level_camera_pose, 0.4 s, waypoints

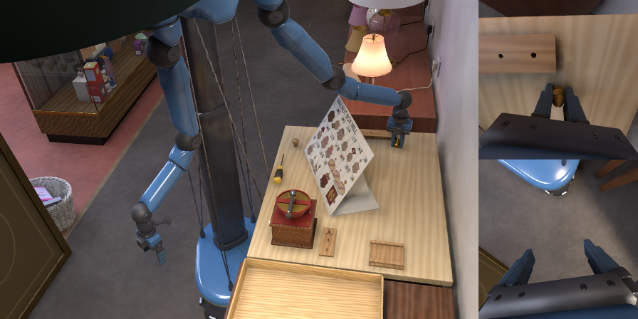R -480 1409 1253, 0 100 0, 71 0 -71, 94. L 556 1297 1686, 0 100 0, 90 0 -44, 24. Base. Camera 2111, -6 61 79, 99 10 0
R380852563500600500571500429094 L639824671500600500590500456024 B500500500

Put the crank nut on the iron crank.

L639823670500600500591500459000
